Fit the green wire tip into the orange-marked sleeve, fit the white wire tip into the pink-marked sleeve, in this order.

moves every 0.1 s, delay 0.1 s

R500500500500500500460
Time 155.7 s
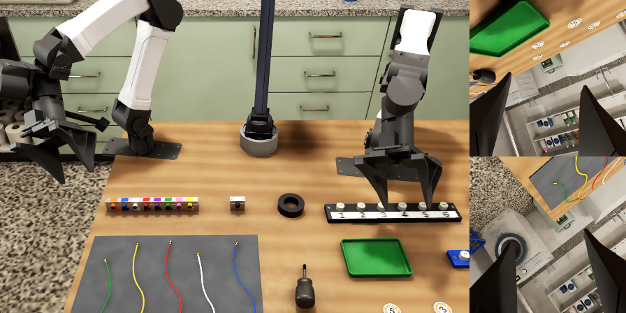C539 R423637400526560424588453492075 L582639383488560421578456455075

R503502493502497503460
R508505482505492507460
R511507473508488511471
R512507468509486514500
R512507470509486514500
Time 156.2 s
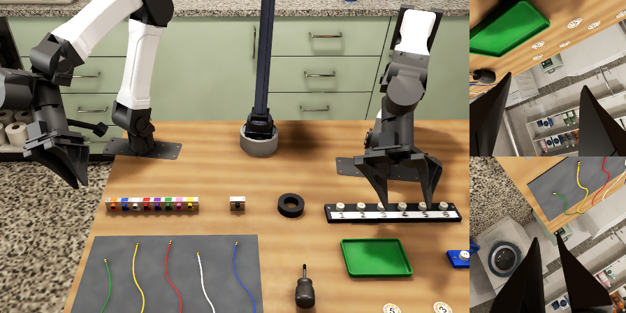C539 R427640394528568432592461499020 L582639383488560421578456455075

R514509473510486513500
R515510474511486513500
R515510475511486513500
R515511475511486513500
R514512475511486513500
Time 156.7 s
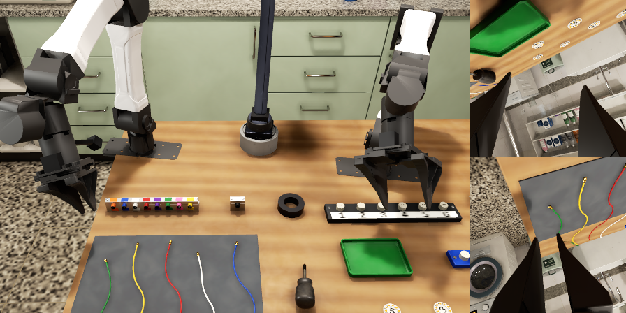C539 R434644382526583451597479515020 L582639383488560421578456455075

R515514476511485513500
R515515477510485513500
R515516478511485513500
R513516477511485512500
R512518476509487511500
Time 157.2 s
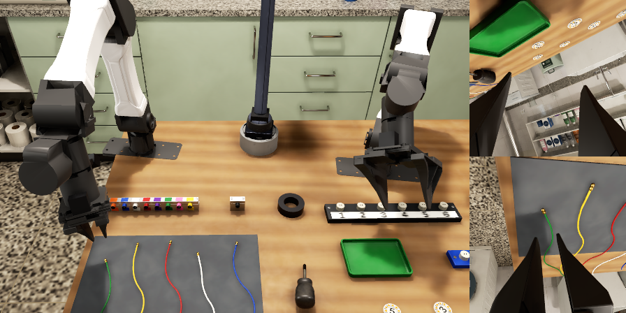C539 R440651372517594470594495535020 L582639383488560421578456455075

R511521477505490508500
R509518483503494505500
R505511490
hold
hold
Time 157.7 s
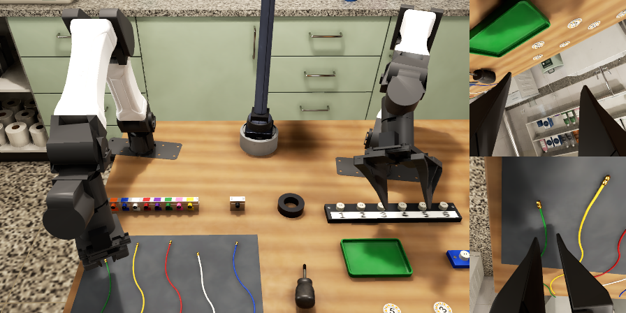C539 R444657365511597478590500544020 L582639383488560421578456455075

R500504497
R494514501503502502500
R489524505505504503500
R491525506506503502500
R493520506505502501500
R495515505504502501500
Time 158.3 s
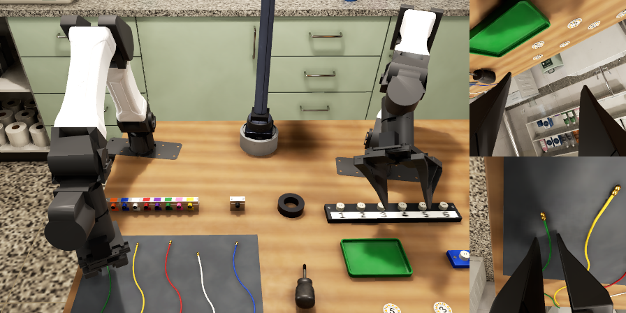C539 R442662365509598482591500542020 L582639383488560421578456455075

R496514505504501501500
R497513505
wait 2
R498503503500500500500
R499496503498499499500
R499500504499499499500
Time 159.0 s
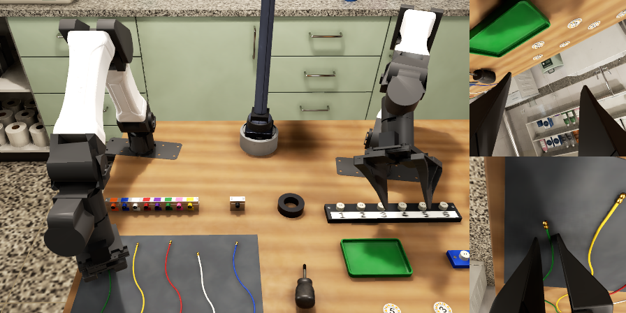C539 R442664366509598483591499542020 L582639383488560421578456455075

R499505505502500499500
R499509505503500500500
R498511506504500500500
hold
R499512506
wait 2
R497503508502500500500
R496496511501500500500
R497500512502500500500
R498505511504500500500
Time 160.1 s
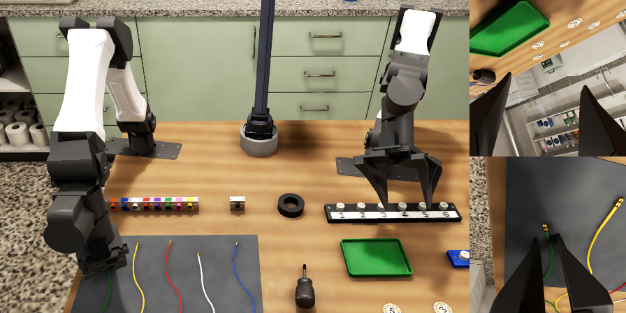C539 R441664367509598482591499542020 L582639383488560421578456455075

R498508509505500500500
R498510510506500501500
R498510510
hold
hold
R498510510506500500480
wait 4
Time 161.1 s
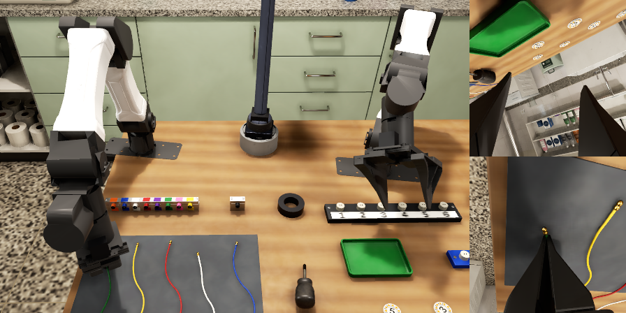C539 R441664367509598483591499543001 L582639383488560421578456455075

hold
R497493511503504500500
R496479514500509501500
R494474521497514500500
R492476525493518500500
R490486531493520500500
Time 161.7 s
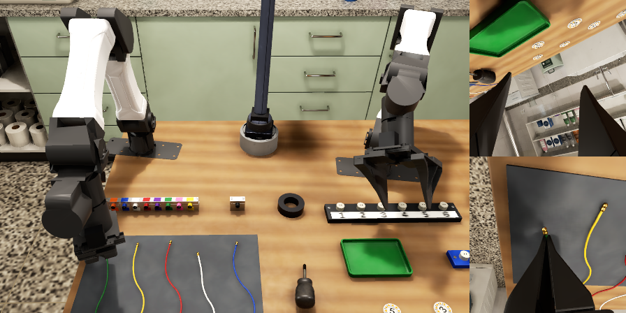C539 R440658374507598480596499529001 L582639383488560421578456455075

R490495533494520500500
R491503535496519500500
R493507535497518499500
R496506531498512499500
R498503525
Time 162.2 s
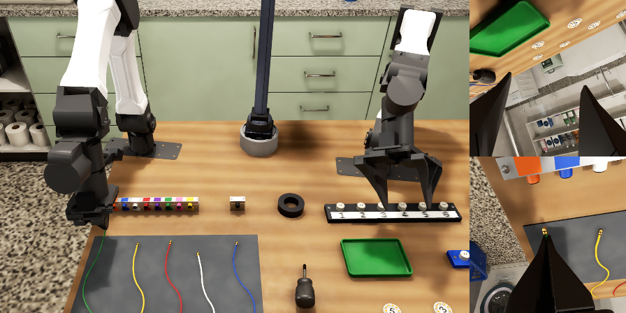C539 R437659388502596474600499503001 L582639383488560421578456455075

R499501515
R499500507498501501500
hold
hold
R497500505499502501500
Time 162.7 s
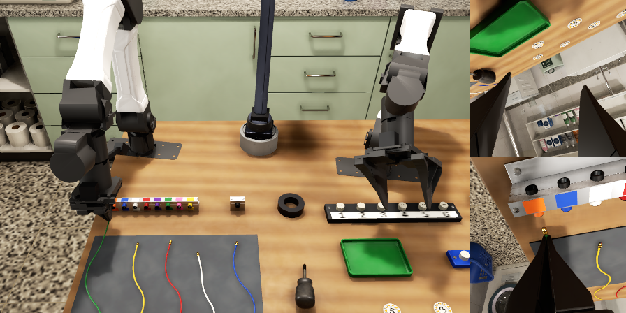C539 R437659393502596473600499502001 L582639383488560421578456455075

R497501509498503502500
R497501509
hold
hold
hold
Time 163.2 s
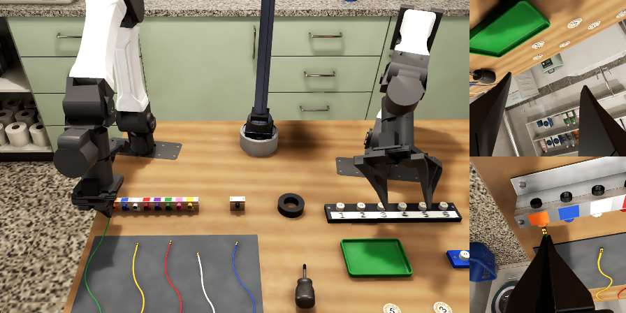C539 R437660395500596472600500500001 L582639383488560421578456455075

R499499505500500500500
R500500512502500499500
R501503527509500499500
R501507541516501499500
R501510556523501499500
R502511569528501497500
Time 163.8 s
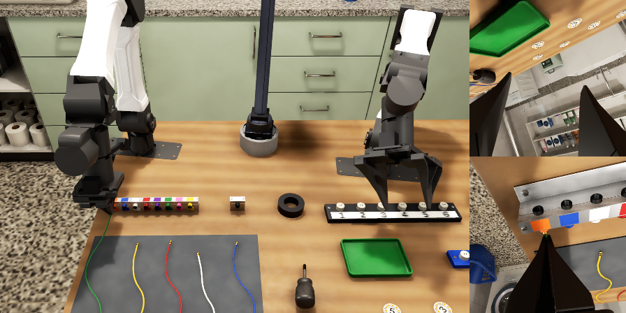C539 R437660398501597474600500500001 L582639383488560421578456455075

R505510573530502491500
R507508574531503484500
R510507574532503479500
R512506576533503476500
R514504577535503475500
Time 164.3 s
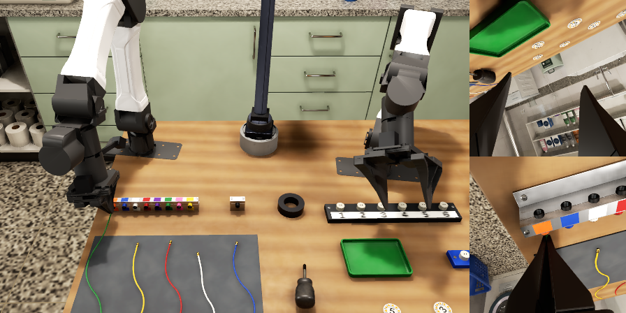C539 R437660399514596475599485499001 L582639383488560421578456455075

R515502578536503475500
R517500581539502475500
R519497585541502475500
R521494592545501476500
R523490600550500477500
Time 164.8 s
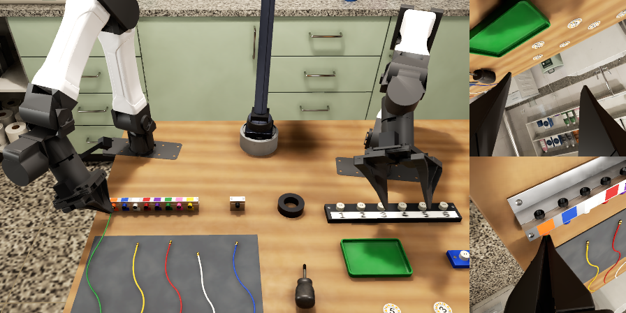C539 R437660400543587476590456498001 L582639383488560421578456455075

R525485608555498477500
R526480615560496477500
R525477616561494475500
R522474613559492474500
R522474614558490479500
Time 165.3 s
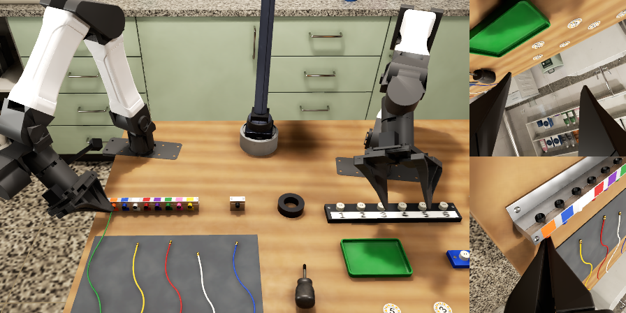C539 R437660401562576479577436495001 L582639383488560421578456455075

R523475616558488487500
R525478618558487497500
R526482618557488504500
R524487610552489509500
R521492601548491509500
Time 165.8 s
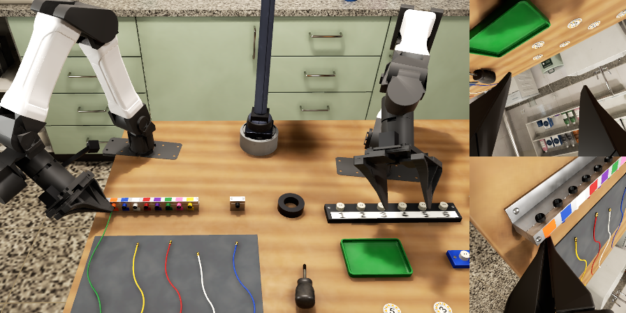C539 R438659401565572476574432497001 L582639383488560421578456455075

R519496591543493509500
R517499583539495509500
R515501579536496512500
R514503577535496515500
R512506577534496517500
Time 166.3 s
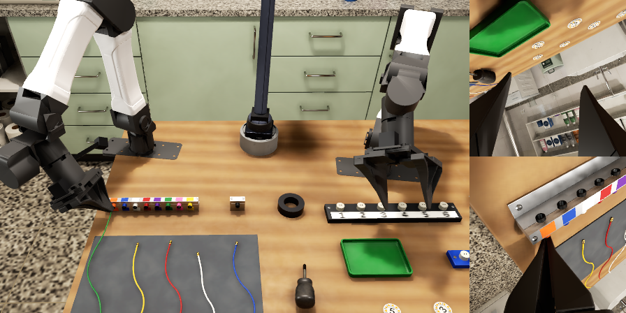C539 R437659401547584474587451499001 L582639383488560421578456455075

R510507575533497517500
R508508570530498517500
R506509563527498516500
R503508549520499513500
R501507533514500511500
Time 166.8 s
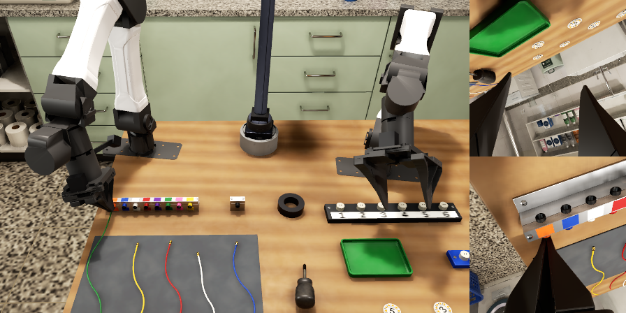C539 R437660400520595474598480500001 L582639383488560421578456455075

R499505517507500510500
R499501501500500510500
R499496487493500510500
R499492474486500509500
R499491471485500506500
